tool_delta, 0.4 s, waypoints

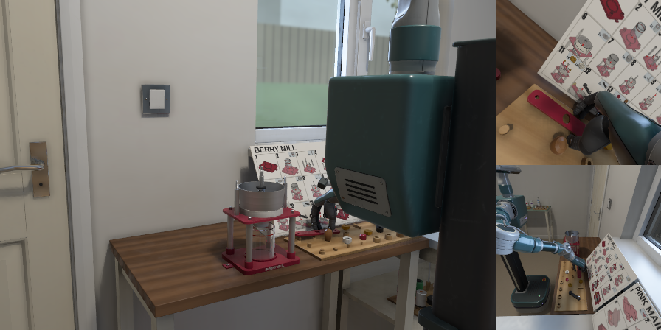R 239 418 1238, 0 100 -1, -50 0 87, 39, tips 15 19 125, 24 74 126, 6 74 126, -10 40 66, -21 39 59. Base. Camera 445, 0 18 98, 100 -2 0

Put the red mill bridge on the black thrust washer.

R500500503499500500489t500506500i500494500m500494500r500500500l500500500 B500501500
